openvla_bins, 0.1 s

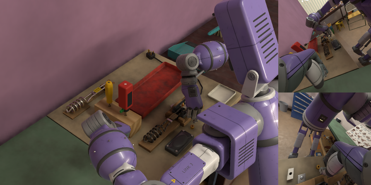R 216 97 1472, -2 77 64, 19 63 -75, 11, tips 15 28 124, 15 66 126, 7 43 73, -10 40 66. L -60 192 1241, -2 77 64, -49 55 -68, 0, tips 21 -44 80, 17 -46 124, 6 -44 75, -10 -40 66. Base. Camera 1926, 2 -77 -64

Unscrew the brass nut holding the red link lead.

127 123 132 128 146 144 30 128 128 128 128 128 128 128 128 128 128 128 128 128 128 128 128 128 128 0 128 128 128 128 128 128 128 128 128 128 128 128 128 128 128
